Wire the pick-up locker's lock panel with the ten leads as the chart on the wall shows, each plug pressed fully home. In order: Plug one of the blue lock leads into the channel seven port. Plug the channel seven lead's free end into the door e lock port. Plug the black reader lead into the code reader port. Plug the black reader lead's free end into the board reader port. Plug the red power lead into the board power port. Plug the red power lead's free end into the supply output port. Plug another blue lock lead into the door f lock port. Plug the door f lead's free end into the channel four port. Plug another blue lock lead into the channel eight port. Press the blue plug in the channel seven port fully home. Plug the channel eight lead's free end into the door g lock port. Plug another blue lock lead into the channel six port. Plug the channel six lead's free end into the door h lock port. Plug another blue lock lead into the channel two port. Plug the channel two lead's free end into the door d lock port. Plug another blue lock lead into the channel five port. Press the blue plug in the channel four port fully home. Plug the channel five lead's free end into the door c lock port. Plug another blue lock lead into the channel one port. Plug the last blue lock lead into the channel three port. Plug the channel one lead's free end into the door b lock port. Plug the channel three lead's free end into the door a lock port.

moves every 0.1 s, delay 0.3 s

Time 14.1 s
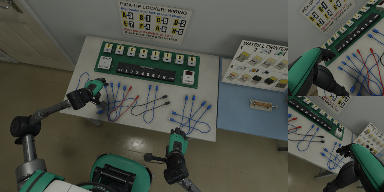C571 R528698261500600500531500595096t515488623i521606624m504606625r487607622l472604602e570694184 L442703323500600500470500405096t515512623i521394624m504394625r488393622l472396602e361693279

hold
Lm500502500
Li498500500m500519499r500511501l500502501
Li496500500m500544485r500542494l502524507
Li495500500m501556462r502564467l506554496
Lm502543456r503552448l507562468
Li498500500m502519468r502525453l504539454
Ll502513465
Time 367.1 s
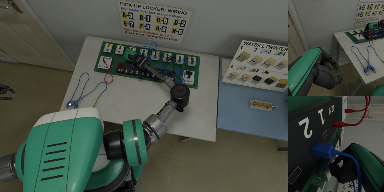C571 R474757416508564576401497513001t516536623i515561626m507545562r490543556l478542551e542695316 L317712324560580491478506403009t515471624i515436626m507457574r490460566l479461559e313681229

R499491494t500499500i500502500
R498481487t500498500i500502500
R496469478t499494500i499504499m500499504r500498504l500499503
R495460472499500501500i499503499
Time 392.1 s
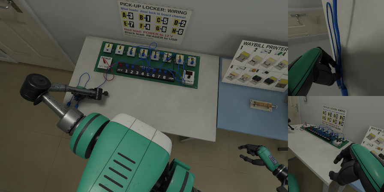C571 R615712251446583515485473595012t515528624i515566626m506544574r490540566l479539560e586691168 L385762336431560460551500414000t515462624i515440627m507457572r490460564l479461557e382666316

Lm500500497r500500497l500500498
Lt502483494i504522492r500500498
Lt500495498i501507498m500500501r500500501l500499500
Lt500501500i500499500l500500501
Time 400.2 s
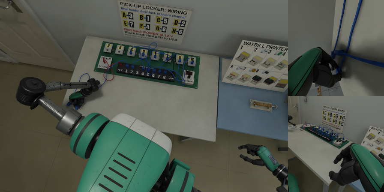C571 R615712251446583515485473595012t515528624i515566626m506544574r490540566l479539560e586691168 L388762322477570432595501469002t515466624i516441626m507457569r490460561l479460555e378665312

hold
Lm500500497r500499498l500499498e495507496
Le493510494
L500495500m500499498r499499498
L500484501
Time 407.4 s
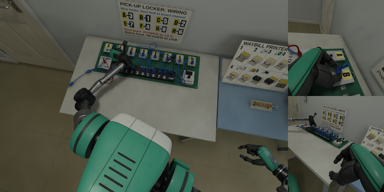C571 R615712251446583515485473595012t515528624i515566626m506544574r490540566l479539560e586691168 L451750422511567573599497488004t514467625i516441626m507455562r490457556l478458551e412730325

hold
hold
hold
L500501500499500500500
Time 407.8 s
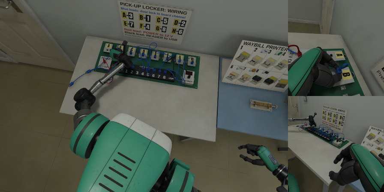C571 R615712251446583515485473595012t515528624i515566626m506544574r490540566l479539560e586691168 L451750422511567573599497488004t514467625i516441626m507455562r490457556l478458551e412730325

L500502501499499500500
L500504501
L500505500
L499506500
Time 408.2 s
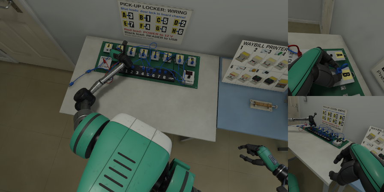C571 R615712251446583515485473595012t515528624i515566626m506544574r490540566l479539560e586691168 L451750422511568573599497488004t514467625i516441626m507455562r490457556l478458551e412730325

L499505500
hold
Lt502484495i503516494
Lt502481494i503519493
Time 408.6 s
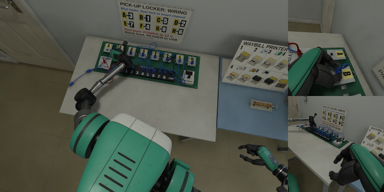C571 R615712251446583515485473595012t515528624i515566626m506544574r490540566l479539560e586691168 L451752422511568573599497489004t515467625i516441626m507455562r490457556l478458551e412730325

Lt502479493i503521492
Lt503473489i505526488m500500501
L501503500500502501500t504467485i507533483
L502504499501503502500t504466484i507534482
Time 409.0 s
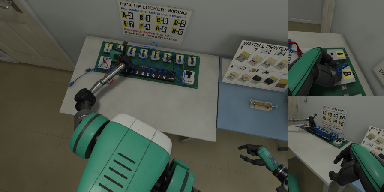C571 R615712250446583515485473595012t515528624i515566626m506544574r490540566l479539560e586691168 L451752422511568573599497489003t515467625i516441626m507455562r490457556l478458551e412730325

L503506499
L503508499
L503510500
L504511500
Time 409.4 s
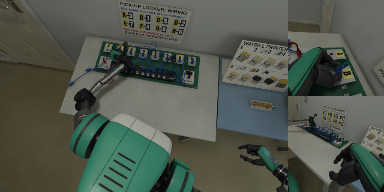C571 R615712250446583515484473595012t515528624i515566626m506544574r490540566l479539560e586691168 L451752422511567573599499486002t515466624i516442626m507455563r490457556l478458551e412730324

L504512499
L505514499
L505514500
L505515500
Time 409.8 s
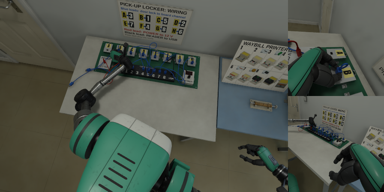C571 R615712250446583515484473595012t515528624i515566626m506544574r490540566l479539560e586691168 L452754422511566574599499487002t515465624i516441626m507455563r490457556l478458551e412731324

hold
hold
hold
hold
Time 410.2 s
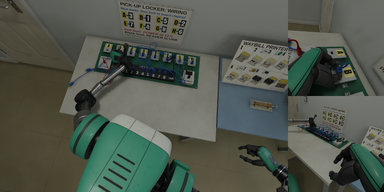C571 R615712250446583515484472595012t515528624i515566626m506544574r490540566l479539560e586691168 L452755421510566574599499487002t516465624i517441626m507455563r490457556l478458551e413731324

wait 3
L503506500
L501501501e497496501
L501499501
L501498500
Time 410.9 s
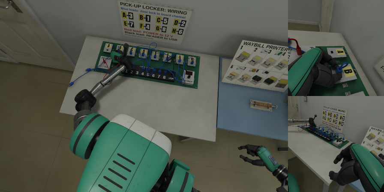C571 R615712250446583515484473595012t515528624i515566626m506544574r490540566l479539560e586691168 L452755421511567574599499487002t516465624i517441626m507455563r490457556l478458551e412731324

L501498500
hold
hold
hold
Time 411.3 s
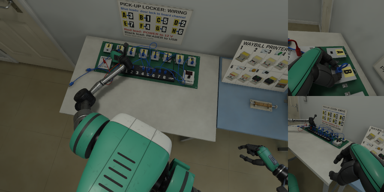C571 R615712251446583515485473595012t515528624i515566626m506544574r490540566l479539560e586691168 L452754422511567573599499486002t514465624i516441626m507455563r490457556l478458551e412730324

L501497499
L501495499
L501492499
L500490499
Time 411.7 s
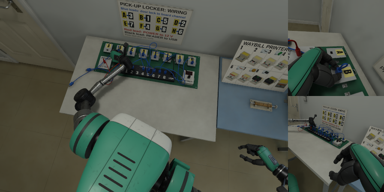C571 R615712251446583515485473595012t515528624i515566626m506544574r490540566l479539560e586691168 L452754422511567573599499486002t514465624i516441626m507455563r490457556l478458551e412730324

L500487499
L500485499
L500484498
L500489498
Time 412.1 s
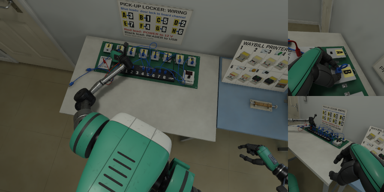C571 R615712251446583515484473595012t515528624i515566626m506544574r490540566l479539560e586691168 L452754422511568573599499486002t512465624i516441626m507455563r490457556l478458551e412730325

L500493500t505473489i505529487m500500499
L500495501t504481494i503521492m500499499r500500499l500500499
L500497500t504484495i503519493
Lt504483495
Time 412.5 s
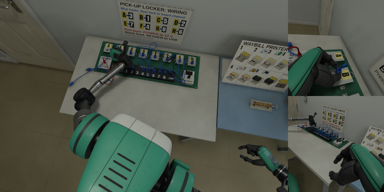C571 R615712250446583515485473595012t515528624i515566626m506544574r490540566l479539560e586691168 L452748421511567573599499486002t513465624i516441626m507455563r490457556l478458551e411729325

Ll501500500
hold
hold
hold
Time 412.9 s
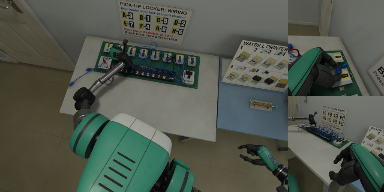C571 R615712251446583515485473595012t515528624i515566626m506544574r490540566l479539560e586691168 L452746422511567573599499486004t513466625i516441626m507454562r490457555l478458550e411728326

hold
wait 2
L500490500
L500478498t503484495i502517494m500501501r500500501l500500501
L497466493
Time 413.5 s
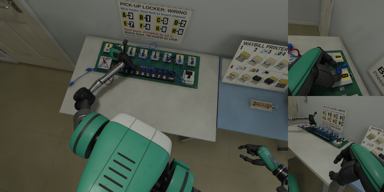C571 R615712251446583515485473595012t515528624i515566626m506544574r490540566l479539560e586691168 L452746422511567573599499486004t513466625i516441626m507454562r490457555l478458550e411728326

L493460487500501501500t503485495i502516494e487487503
L488458482501506504500t503484495i503518494e474483499
L485460478501512508500t503481494i504520493
L481465476501516511500t503479492i504522491
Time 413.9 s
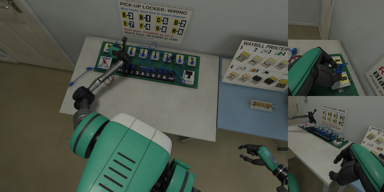C571 R615712251446583515485473595012t515528624i515566626m506544574r490540566l479539560e586691168 L451735419511567573599499485003t514466625i516441626m507455563r490457556l478458551e409725327

L479467477502517511500t504476491i504524489
L479469478503518512500t504474490i502526488
L479471480503518512500t506472489i504528487e446435474
L484476485503516510500e456414476
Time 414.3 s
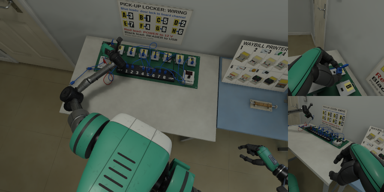C571 R615712251446583515485473595012t515528624i515566626m506544574r490540566l479539560e586691168 L445721411516568572595510469003t513466625i518442626m507455563r490457556l478458551e397719324

L492482490503513508500e475399480
L495486492502511506500e492400479
L491486492501510506500e501418475
L486482490502513508500
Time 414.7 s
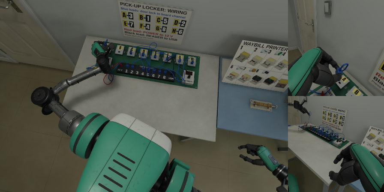C571 R615712250446583515484473595012t515528624i515566626m506544574r490540566l479539560e586691168 L438710403523567571580528447003t513466625i516442626m507455563r490457556l478458551e375684312

L483478488504517511500
L481474487506520513500
L483474487507521513500
L485475488507522513500e495488452
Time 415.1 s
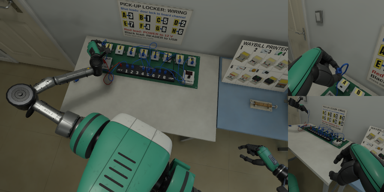C571 R615712251446583515485473595012t515528624i515566626m506544574r490540566l479539560e586691168 L434703399528567568565539435003t513466625i516442626m507455563r490457556l478458551e375655298

L487476490508522513500e490503457
L488477490508522513500e489512463
L490477490509523513500e488519468
L492477490510523513500
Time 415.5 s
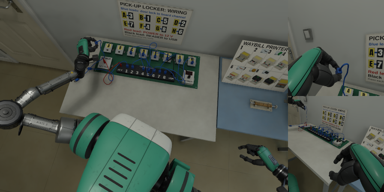C571 R615712250446583515485473595012t515528624i515566626m506544574r490540566l479539560e586691168 L428692394536566566535556425003t513466625i516442626m507455563r490457556l478458551e373648278

L493478489510523512500
L495478489510522511500
L496478488511522511500
L498478488512522512500
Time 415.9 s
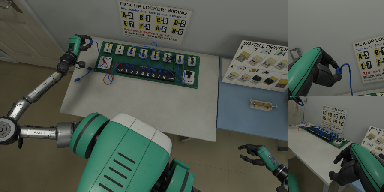C571 R615712251446583515484473595012t515528624i515566626m506544574r490540566l479539560e586691168 L425683389544565562499569428003t513466625i516442626m507455563r490457556l478458551e368659267

L499478486512522511500
L500478485513522510500
L500478483513522510500
L501478482513522510500
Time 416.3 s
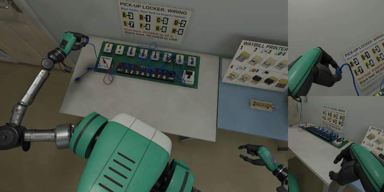C571 R615712251446583515485473595012t515528624i515566626m506544574r490540566l479539560e586691168 L424674384551564557466576445003t513466625i516442626m507455563r490457556l478458551e363675266

L501477481513521509500
L502477480514521509500e500512519
L502477479514521508500
L502478479514520508500
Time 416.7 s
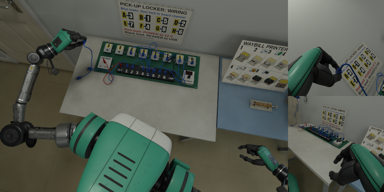C571 R615712251446583515485473595012t515528624i515566626m506544574r490540566l479539560e586691168 L424665376559562553442577473003t513466625i516442626m507455563r490457556l478458551e363683272

L502478478515520508500t507472489i505527488
L503477477515520507500
L503476476515519507500
L504477475515519507500
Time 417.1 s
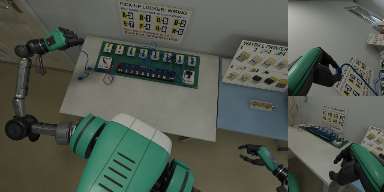C571 R615712251446583515485473595012t515528624i515566626m506544574r490540566l479539560e586691168 L425656367565559548430571508003t514466625i516442626m507455563r490457556l478458551e363686279

L504477474515518506500
L507477473515518506500t502472488
L511478472516517506500
L520485476516517505500
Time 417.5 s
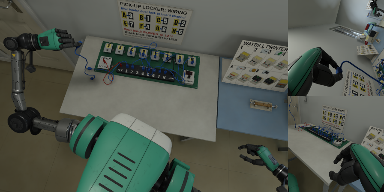C571 R615712251446583515485473595012t515528624i515566626m506544574r490540566l479539560e586691168 L426647357571556543430558541003t517466625i516441626m507455563r490457556l478458551e364685287

L531493481515516504500
L538498484514516504500
L540499485515515504500t502475490i505526488
L540500485515514504500t501478492i504524490
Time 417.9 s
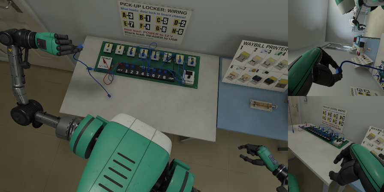C571 R615712250446583515484473595012t515528624i515566626m506544574r490540566l479539560e586691168 L435641347576553538439540568003t516466625i516441626m507455563r490457556l478458551e367683296

L541500484515514503500t502475490i505526488
L542500483515513503500t502476491i504526489
L544500483514513502500t504476490i502527488
L546500483511510501500t504478492i503524490
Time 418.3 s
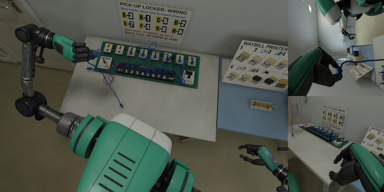C571 R615712251446583515484473595012t515528624i515566626m506544574r490540566l479539560e586691168 L449641341580550533450523584003t515466625i518441627m507455563r490457556l478458551e370682303

L549500484508507501500t505475490i505526488e520492524
L547499487t505472489i505528487e519490521
L542499489502501500500
L534500492
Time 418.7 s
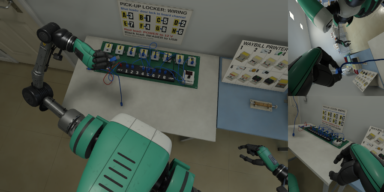C571 R615712251446583515484473595012t515528624i515566626m506544574r490540566l479539560e586691168 L468641335583548529464505593003t514466625i517441627m507455563r490457556l478458551e377679314

L527500494
L516499497
Lt505474489i505526488
Lt504481494i503519493m500499499
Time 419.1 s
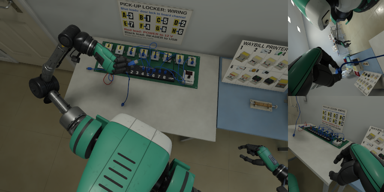C571 R615712251446583515485473595012t515528624i515566626m506544574r490540566l479539560e586691168 L486641330583548529466502594003t514466625i516442626m507455563r490457556l478458551e386675324

Lt503486496i502514495
hold
L500500500
hold
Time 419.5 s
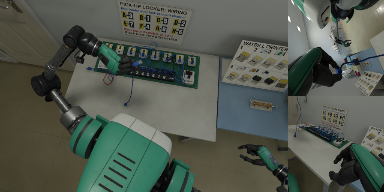C571 R615712251446583515484473595012t515528624i515566626m506544574r490540566l479539560e586691168 L487640330583547529466502594004t515467625i516441626m507455562r490457556l478458551e386675324

hold
hold
hold
hold
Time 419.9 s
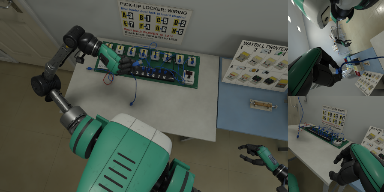C571 R615712251446583515485473595012t515528624i515566626m506544574r490540566l479539560e586691168 L488641330583547529466502594004t515467625i516441626m507454562r490457556l478458551e386675324

hold
hold
hold
hold
